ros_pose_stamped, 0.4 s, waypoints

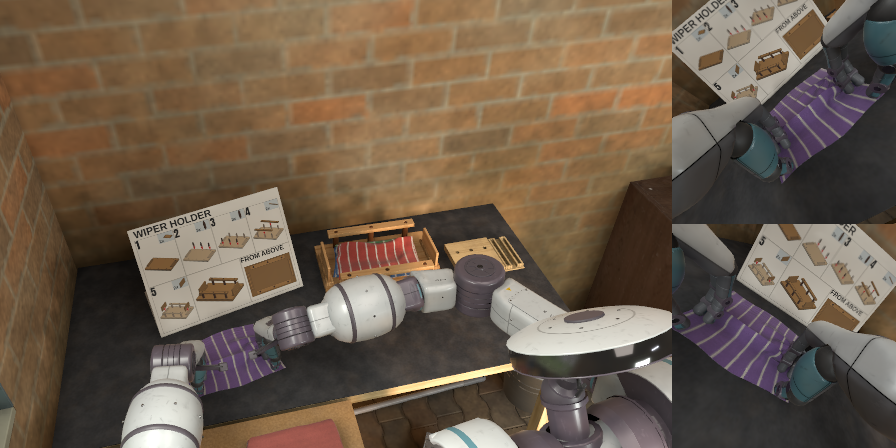R 706 391 22, -1 1 -100, 99 11 0, 17, tips 21 40 154, 30 79 156, 6 76 155. L 700 578 21, -1 0 -100, -99 16 1, 17, tips 22 -40 153, 30 -78 155, 6 -77 154. Base. Camera -266 565 1261, 73 -26 -63, -35 -94 -1
right_pose: {position: {x: 0.7061, y: 0.3914, z: 0.0218}, orientation: {x: -0.665, y: -0.747, z: -0.001, w: 0.005}}
right_gripper: {position: 0.0171}
right_thumb: {thumb_x: 0.0212, thumb_y: 0.0399, thumb_z: 0.1536}
right_index: {index_x: 0.0299, index_y: 0.0789, index_z: 0.1560}
right_middle: {middle_x: 0.0060, middle_y: 0.0759, middle_z: 0.1546}
left_pose: {position: {x: 0.7002, y: 0.5775, z: 0.0209}, orientation: {x: 0.646, y: -0.763, z: -0.004, w: 0.003}}
left_gripper: {position: 0.0167}
left_thumb: {thumb_x: 0.0215, thumb_y: -0.0402, thumb_z: 0.1532}
left_index: {index_x: 0.0301, index_y: -0.0777, index_z: 0.1549}
left_middle: {middle_x: 0.0060, middle_y: -0.0768, middle_z: 0.1543}
base: {forward: 0.0000, left: 0.0000, turn_left: 0.000}

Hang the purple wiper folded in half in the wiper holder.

right_pose: {position: {x: 0.6880, y: 0.3934, z: 0.0185}, orientation: {x: -0.665, y: -0.747, z: 0.003, w: 0.007}}
right_gripper: {position: 0.0148}
right_thumb: {thumb_x: 0.0213, thumb_y: 0.0400, thumb_z: 0.1536}
right_index: {index_x: 0.0298, index_y: 0.0742, index_z: 0.1542}
right_middle: {middle_x: 0.0060, middle_y: 0.0757, middle_z: 0.1546}
left_pose: {position: {x: 0.6835, y: 0.5796, z: 0.0172}, orientation: {x: 0.646, y: -0.763, z: -0.006, w: 0.005}}
left_thumb: {thumb_x: 0.0219, thumb_y: -0.0396, thumb_z: 0.1537}
left_index: {index_x: 0.0296, index_y: -0.0756, index_z: 0.1547}
left_middle: {middle_x: 0.0054, middle_y: -0.0767, middle_z: 0.1542}
base: {forward: -0.0001, left: 0.0000, turn_left: 0.000}
